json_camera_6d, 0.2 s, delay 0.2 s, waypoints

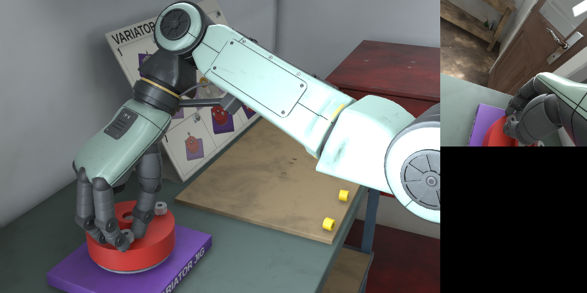R -120 109 667, 0 90 44, -75 29 -59, 10, tips 20 42 149, 31 71 150, 8 71 150, -14 50 69. Camera 1278, 0 -90 -43
{"arm": {"position": [-0.120, 0.109, 0.667], "rotation": [0.660, 0.330, -0.675, -0.751, 0.289, -0.593], "gripper": 0.010, "thumb": [0.020, 0.042, 0.149], "index": [0.031, 0.071, 0.150], "middle": [0.008, 0.071, 0.150], "ring": [-0.014, 0.050, 0.069]}}

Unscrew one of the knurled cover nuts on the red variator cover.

{"arm": {"position": [-0.121, 0.108, 0.667], "rotation": [0.864, 0.218, -0.454, -0.504, 0.375, -0.778], "gripper": 0.012, "thumb": [0.020, 0.041, 0.149], "index": [0.031, 0.072, 0.150], "middle": [0.008, 0.072, 0.150], "ring": [-0.014, 0.050, 0.070]}}
